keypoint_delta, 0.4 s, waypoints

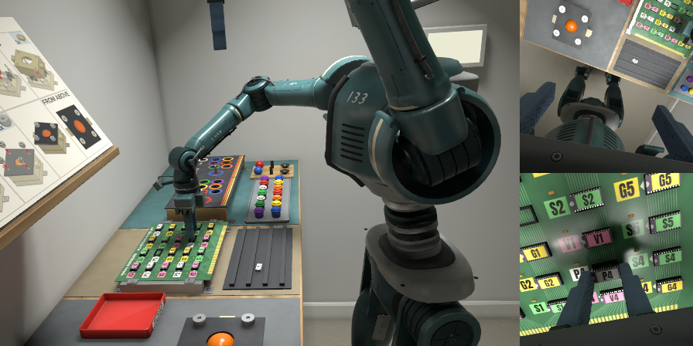R -228 561 1120, -1 100 -1, 8 1 100, 31. L -74 44 827, 0 100 0, -7 0 100, 110. Base. Camera 1482, -2 34 94, 100 7 0

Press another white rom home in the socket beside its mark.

R500511500502501515499501483 L500500500
